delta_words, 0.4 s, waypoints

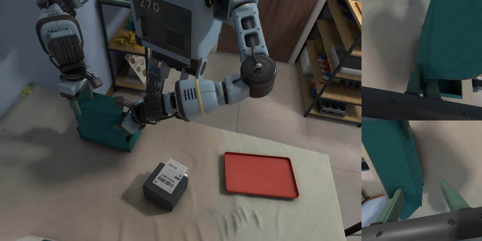R -280 613 562, -3 100 0, -28 -1 -96, 68. L -177 702 549, -66 72 22, 31 1 95, 7. Base. Camera 863, 5 77 64, 100 -7 0

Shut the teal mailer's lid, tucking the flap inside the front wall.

R right 5 down 42 away 19 tipaway 0 close 27 L left 1 down 3 near 2 tipaway 1 ccw 1 close 7 B500500500
